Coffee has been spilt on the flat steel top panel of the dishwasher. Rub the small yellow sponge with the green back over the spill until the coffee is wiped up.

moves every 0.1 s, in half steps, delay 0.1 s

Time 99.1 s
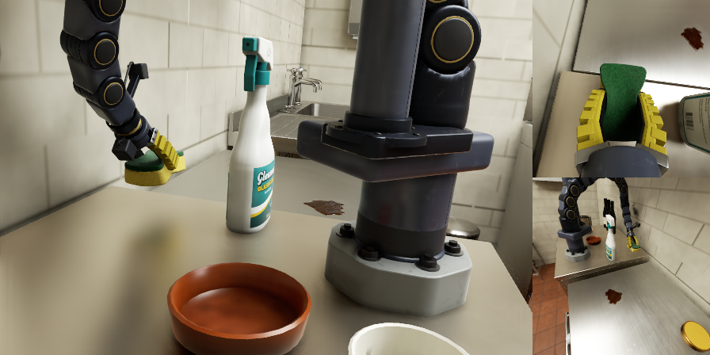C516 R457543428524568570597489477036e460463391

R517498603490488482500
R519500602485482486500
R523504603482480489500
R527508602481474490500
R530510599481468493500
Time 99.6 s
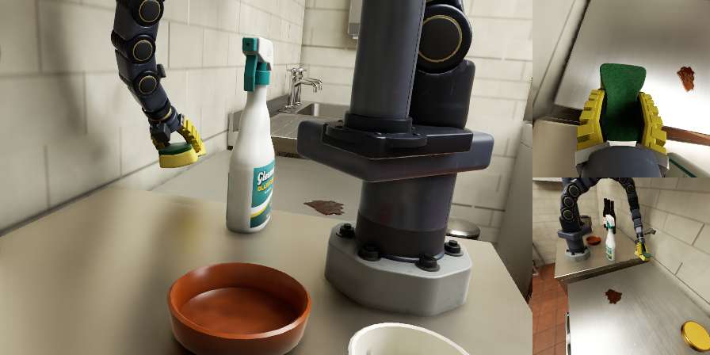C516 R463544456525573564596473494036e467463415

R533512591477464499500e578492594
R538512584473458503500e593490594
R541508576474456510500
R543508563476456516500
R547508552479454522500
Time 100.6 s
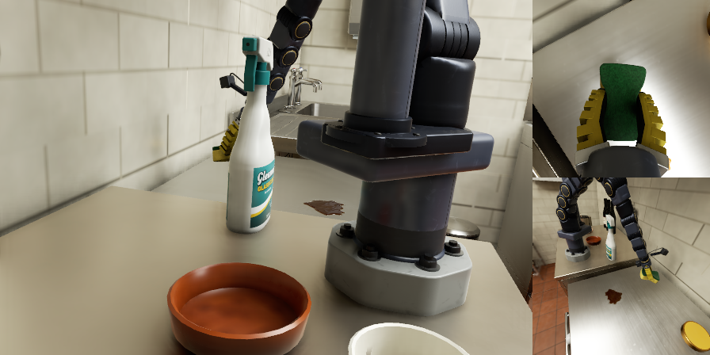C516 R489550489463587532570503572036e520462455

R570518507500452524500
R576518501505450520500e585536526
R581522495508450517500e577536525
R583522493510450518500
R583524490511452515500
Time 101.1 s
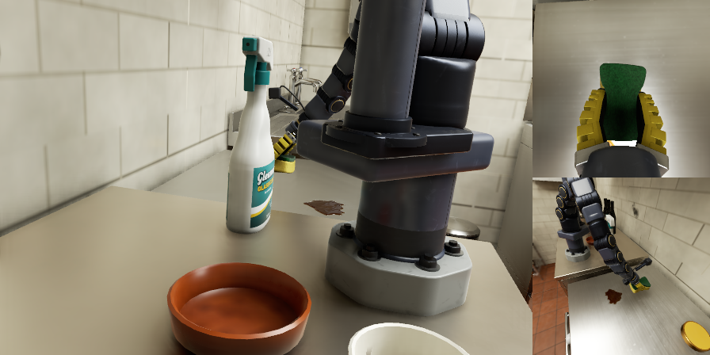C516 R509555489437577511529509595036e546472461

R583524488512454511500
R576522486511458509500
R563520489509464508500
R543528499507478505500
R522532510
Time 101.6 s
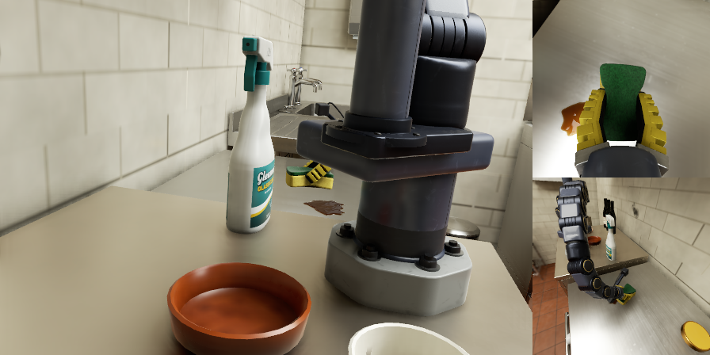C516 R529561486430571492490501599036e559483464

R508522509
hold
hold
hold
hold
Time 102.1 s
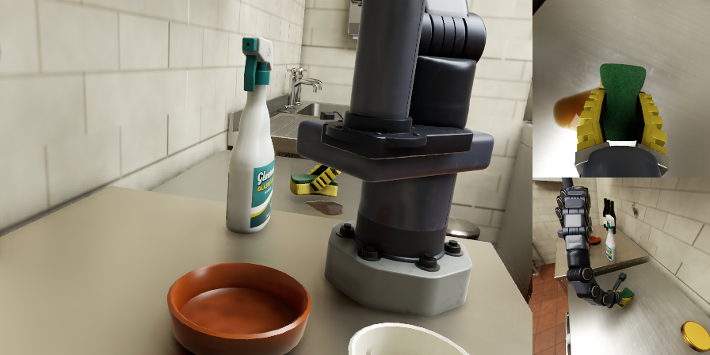C516 R531565487430571492489500599036e560489465

R501504501
R501510501
R500512500
R500512500
R500512500
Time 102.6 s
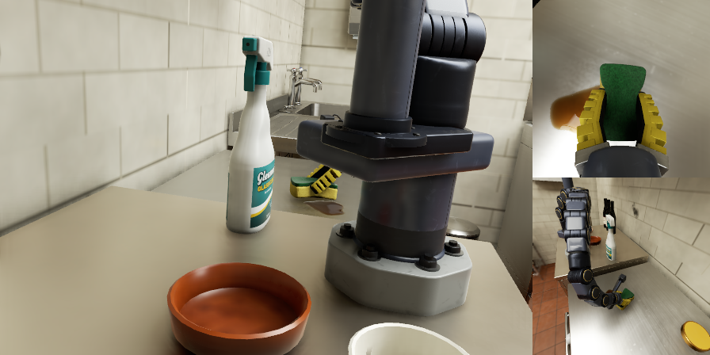C516 R531566487430571492489500599036e559491465

R501512499
R500512500
R500498500
hold
hold
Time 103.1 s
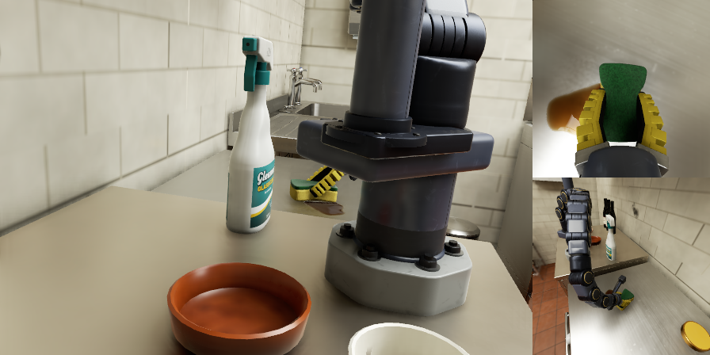C516 R531568487430571492489500599036e559492465

hold
hold
hold
R502506485
R502510463
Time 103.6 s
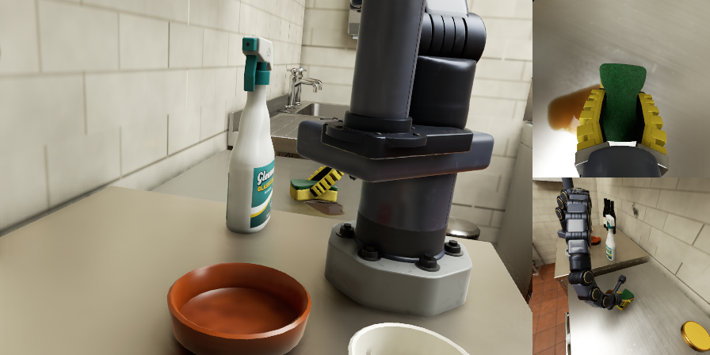C516 R531568487430571492489500599036e559492465

R506508435499502499500
R508504413
R509502406
R509502408499498501500e559488461
R514500429e557492473
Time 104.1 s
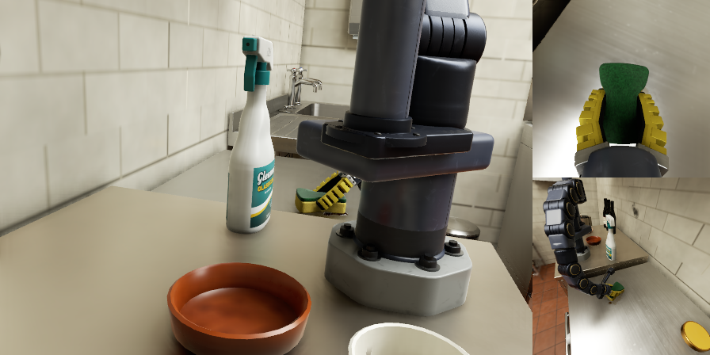C516 R533569468430571494491500600036e567487457

R520500453e543496485
R521500487e523498501
R515502516e503500516
R506502543
R498502561
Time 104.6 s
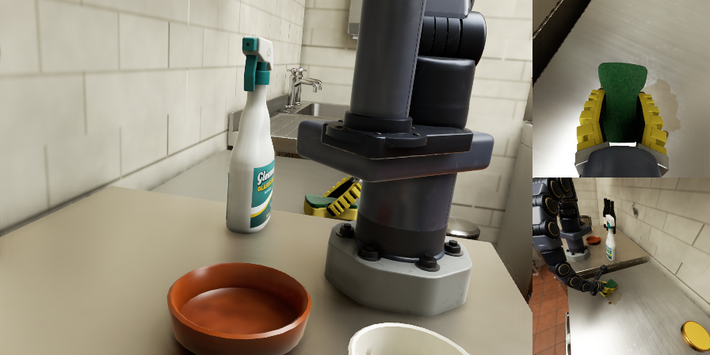C516 R537569462430571492490500599036e576486454

R492502575
R490502579
R490502579
R490502570
R499502552
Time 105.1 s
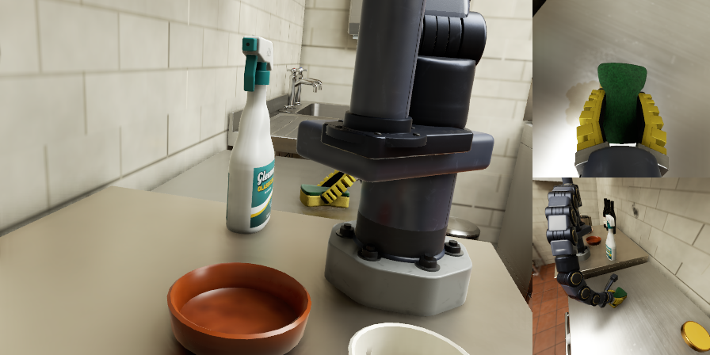C516 R536569482430571492489501599036e568489464

R507500534
R515502511
R518502484
R516502458
R510502440
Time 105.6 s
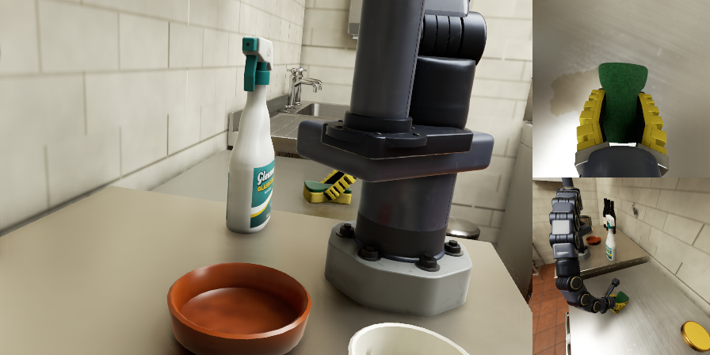C516 R539569485430571493490500600036e568491466

R508502428
R507500418
R506502420
R505500431
R513500451
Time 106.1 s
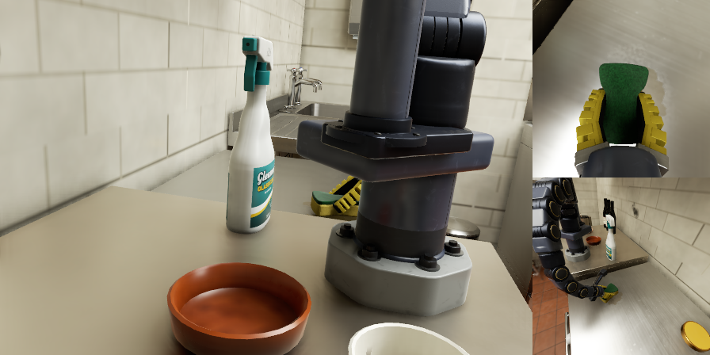C516 R541569466430571493490500600036e576487457

R519502470e529498490
R519502497e517500507
R515502516
R505502541
R497502562
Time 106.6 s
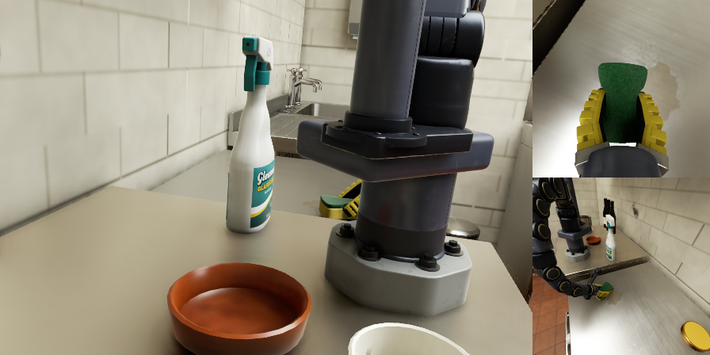C516 R545569463430571492490501599036e582486455

R493502576
R490502582
R487502579
R489502572
R491500565
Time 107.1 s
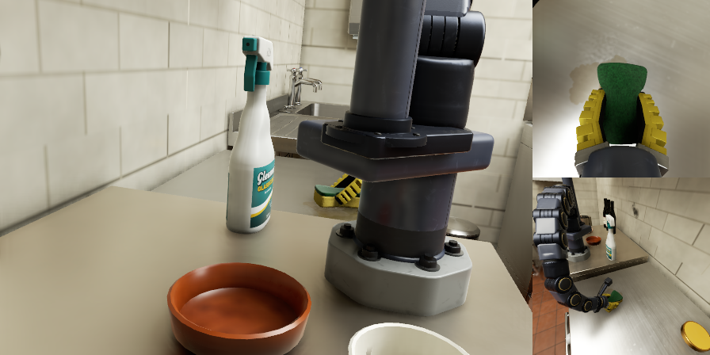C516 R543569483430571492490501599036e575490464

R491500559
R490490558
R491476559
R491464553
R493460544
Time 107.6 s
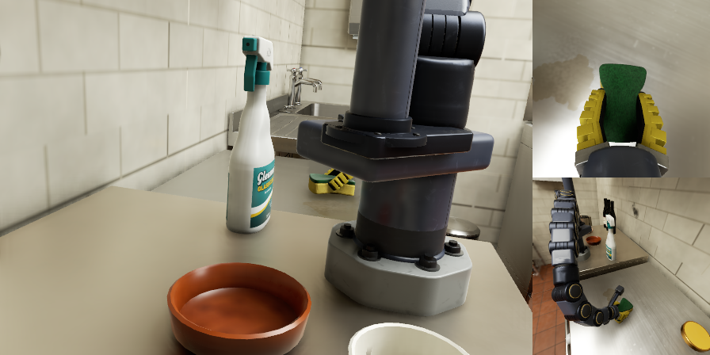C516 R542566498430571492490500599036e570495469

R494466529
R496478520
R498490510
hold
hold
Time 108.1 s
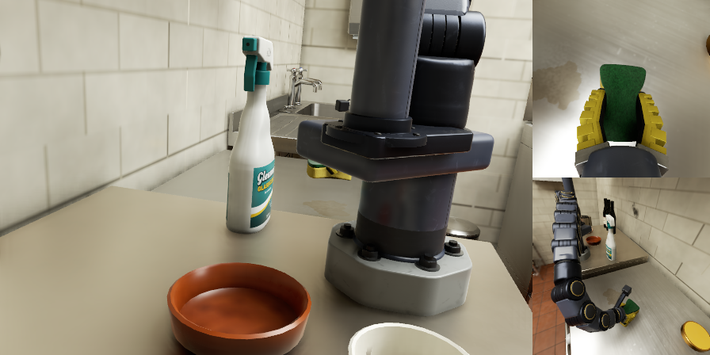C516 R541559504430571493490500599036e569494471

hold
R477494502497508497500
R453488505495518497500
R427482506492530494500
R412478504492540488500
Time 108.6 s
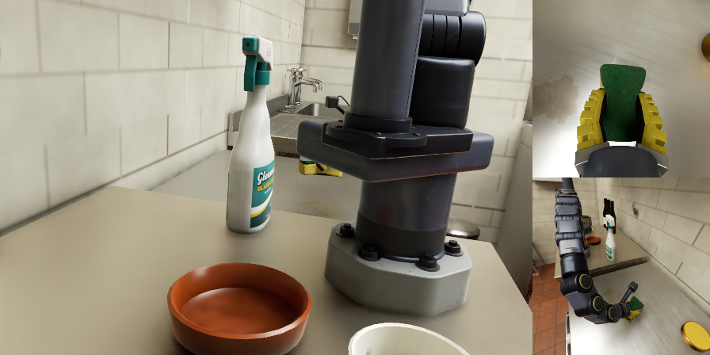C516 R534558505430572497499503600036e565490471

R402476499494544484500
R402476496495546480500
R408478494499546474500
R414480488501548475500
R422484484504546472500
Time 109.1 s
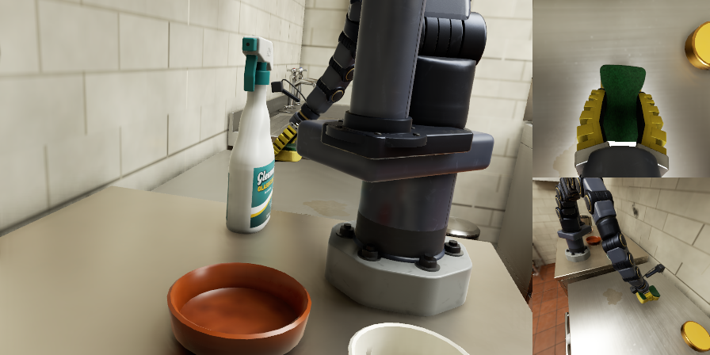C516 R508551505448583521541503591036e542471468

R426484480507544472500
R436488477510542475500
R445488477513538478500
R449494473514536480500
R449492470519536483500
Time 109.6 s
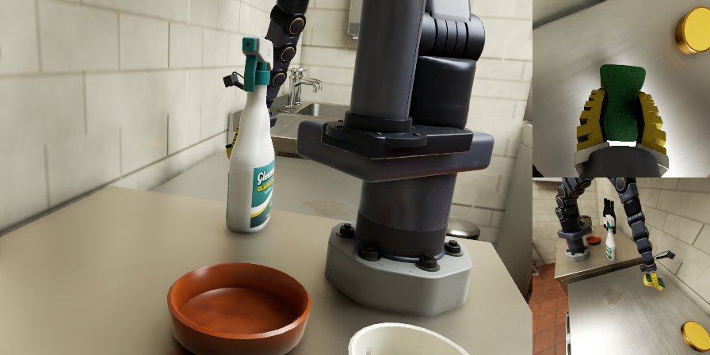C516 R491548499480588542572484568036e512461458

R447494462524538484500
R443494449525540489500e392510428
R443494436527542492500e387514416
R443492422530542497500
R447490411525540504500
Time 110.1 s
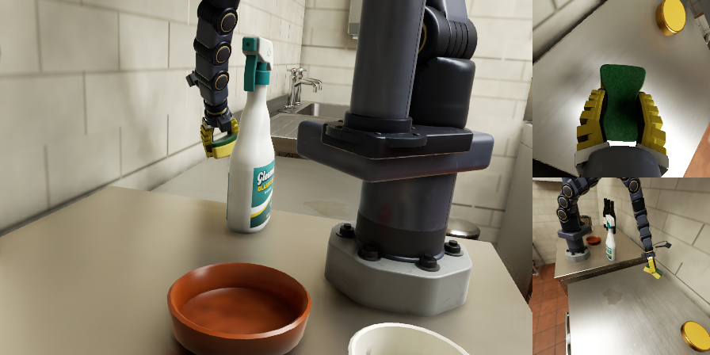C516 R476546485509577563588464532036e485462440

R450492405521536508500
R457494401518532511500
R464496400515528514500
R469496399513526515500
R473500398511522515500
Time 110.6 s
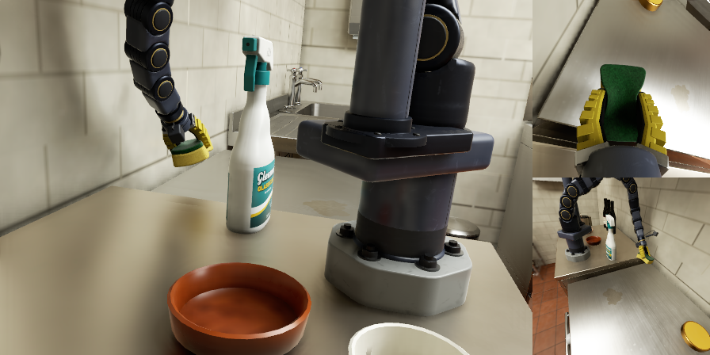C516 R465544459523567571595470497036e465464415

R474504397506518516500
R479508395503516519500
R481512398502514520500e484502423
R483514400500512518500e487504426
R484516404499510520500
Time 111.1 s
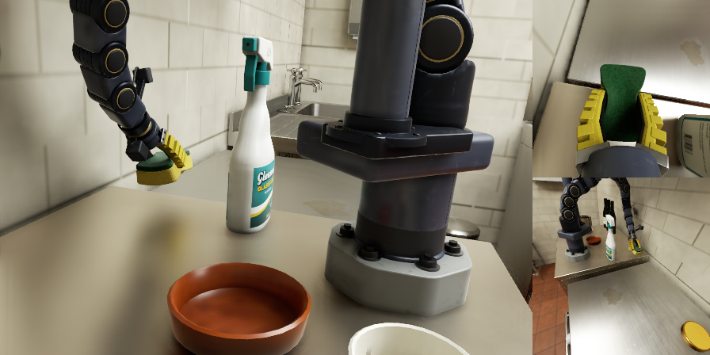C516 R458546430523567570597487481036e457464391

R486516413498508518500
R488518430498506515500
R486528464
R483538493
R487536504
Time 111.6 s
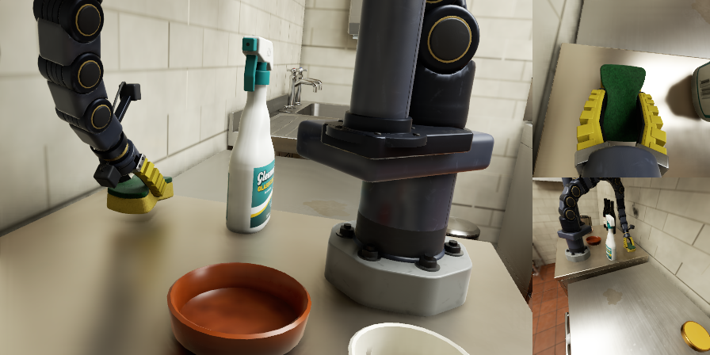C516 R454552413518571569597499475036e454467375

R493522504
R497510503
hold
hold
hold
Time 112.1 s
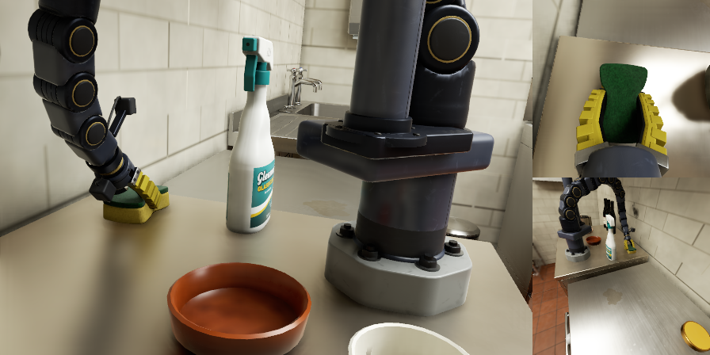C516 R453556414518571569597499475036e452473375

R500502500499500501534
hold
hold
hold
R497490494500500500518
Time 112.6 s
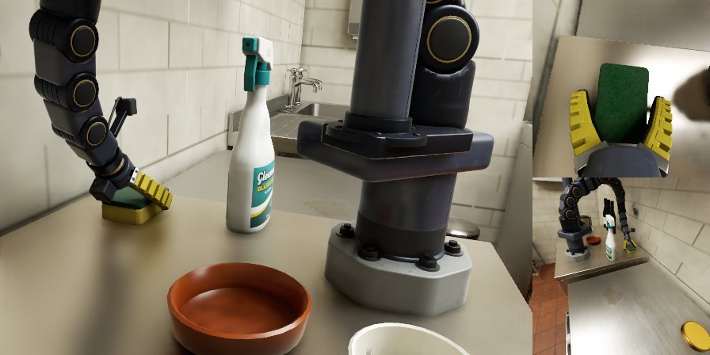C516 R453556414518571568597500475070e453473375

R495470483
R492450470
R490434458
R491436457
R491446460
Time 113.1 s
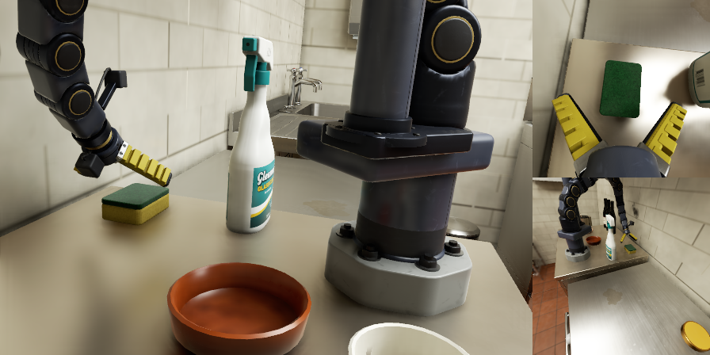C516 R451544406518571568597500475088e455463370

R493464474
R498486489
hold
R500500500
hold
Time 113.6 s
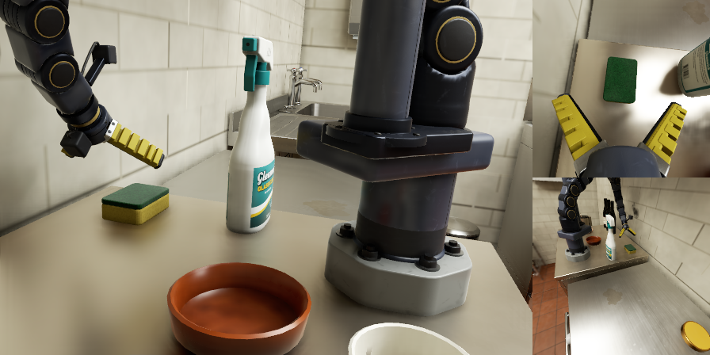C516 R450538402518571568597500475088e457456366

hold
hold
hold
hold
hold
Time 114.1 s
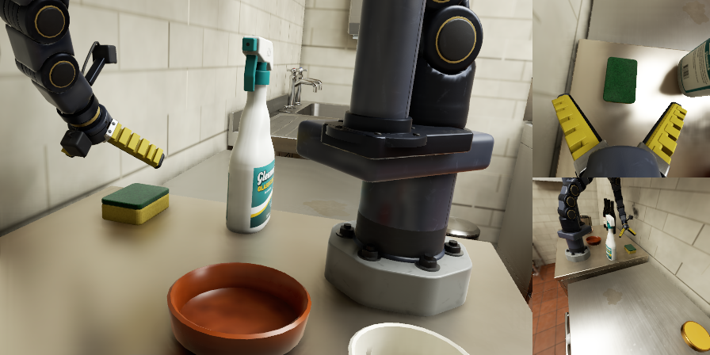C516 R450538402518571568597500475088e457456366

hold
hold
hold
hold
hold
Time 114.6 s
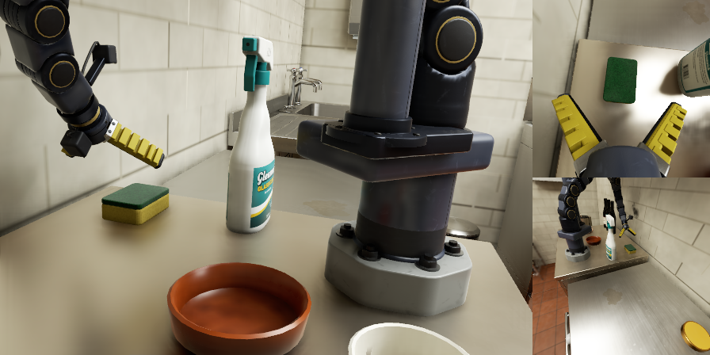C516 R450538402518571568597500475088e457456366

hold
hold
hold
hold
hold
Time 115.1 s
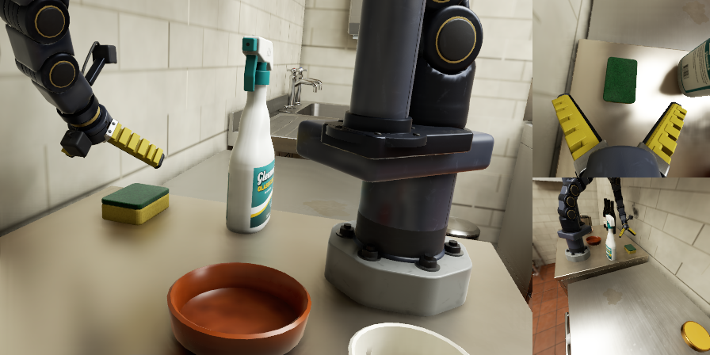C516 R450538402518571568597500475088e457456366

done
